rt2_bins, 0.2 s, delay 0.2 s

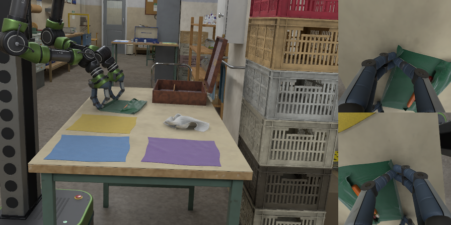R 323 -88 871, 1 0 -100, -96 29 -1, 0, tips 0 -5 146, 12 5 147, -12 5 147. L 364 119 871, 1 -1 -100, 100 1 1, 0, tips 0 6 146, 12 -5 147, -12 -5 148. Base. Camera 666 -1804 1286, -1 97 -25, 100 2 5

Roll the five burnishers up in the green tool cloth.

0 132 128 136 128 128 128 255 128 128 128 128 128 128 128 128 128 131 127 135 128 128 128 255 128 128 128 128 128 128 128 128 128 128 128 128
